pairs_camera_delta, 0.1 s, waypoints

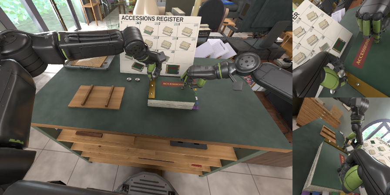R 171 -45 526, -34 53 78, -88 -46 -7, 0, tips 21 44 80, 17 50 125, 6 44 75, -10 40 66, -20 34 61. L 34 -102 562, -1 66 75, -64 58 -51, 17, tips 17 -31 124, 24 -62 125, 6 -65 125, -10 -40 65, -21 -39 59. Base. Head 7 49. Camera 435, 0 -66 -75

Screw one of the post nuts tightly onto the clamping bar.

R: position x=+1 y=+8 z=+7 rotation rx=-0.7 ry=+0.7 rz=-0.4 thumb thumb_x=+0 thumb_y=+0 thumb_z=+0 index index_x=+0 index_y=-1 index_z=+0 middle middle_x=+0 middle_y=-1 middle_z=-1 ring ring_x=+0 ring_y=+0 ring_z=+0 little little_x=+0 little_y=+0 little_z=+0 | L: position x=-2 y=-2 z=+1 rotation rx=-0.1 ry=+25.2 rz=+27.9 grip=-16 thumb thumb_x=-3 thumb_y=-9 thumb_z=-2 index index_x=-1 index_y=+4 index_z=-2 middle middle_x=+0 middle_y=+5 middle_z=-2 ring ring_x=+0 ring_y=+0 ring_z=-4 little little_x=+1 little_y=+0 little_z=-4 | base forward=+0 left=+0 turn_left=+0.0 | head pan=-0.2 tilt=-0.1
